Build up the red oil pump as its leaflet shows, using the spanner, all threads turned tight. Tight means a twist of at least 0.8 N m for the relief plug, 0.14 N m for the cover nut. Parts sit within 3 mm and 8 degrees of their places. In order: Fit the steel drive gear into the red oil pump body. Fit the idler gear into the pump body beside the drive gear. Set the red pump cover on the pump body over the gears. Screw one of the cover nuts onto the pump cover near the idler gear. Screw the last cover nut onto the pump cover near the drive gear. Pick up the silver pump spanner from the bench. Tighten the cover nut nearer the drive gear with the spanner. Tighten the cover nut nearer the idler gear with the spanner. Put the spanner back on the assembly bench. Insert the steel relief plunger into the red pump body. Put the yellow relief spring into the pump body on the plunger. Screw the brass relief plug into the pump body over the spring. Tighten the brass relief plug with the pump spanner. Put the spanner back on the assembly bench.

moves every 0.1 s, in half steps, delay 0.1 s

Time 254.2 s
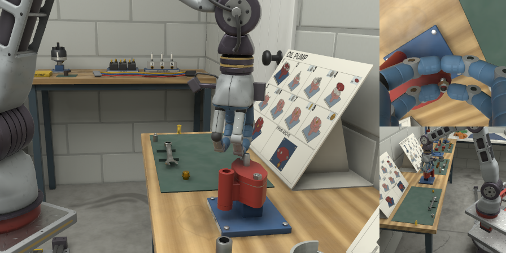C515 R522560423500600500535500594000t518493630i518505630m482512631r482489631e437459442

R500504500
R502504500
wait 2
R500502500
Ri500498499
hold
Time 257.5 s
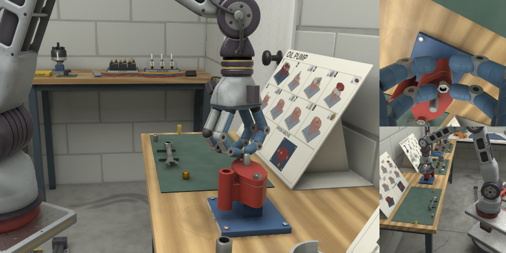C515 R523561425502600491577505564013t518486631i518515631m482515631r482486631e437458444

R494500492496432506500t500505500
R498500494498464504500t500504500i500495500m500495500r500501500
R500500498498490502500t500504500i500495500m500500499r500500499
Ri500495500m500500499r500499499
R500502500t500504500
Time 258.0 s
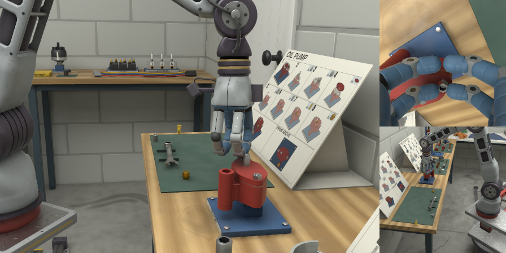C515 R522561423502599488536511593000t518492631i518507631m482512631r482488631e436458444

R500502500500502500500t500500499i500498499m500497499r500503499
R500500502500508498500i500498498m500496499r500504498
R502500504500530496500t500501498i500497497m500495499r500505498
R504502508502556494500i500497498r500505498
R508502510502582490500
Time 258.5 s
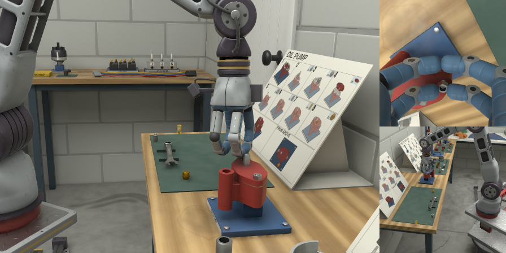C515 R522561424502599488545510589000t518492630i518506630m482512630r482488631e436458444

R512502510502600488500
R514502508504606488500
R516502506504608486500
R516502502502608486500
R516502500502608488500
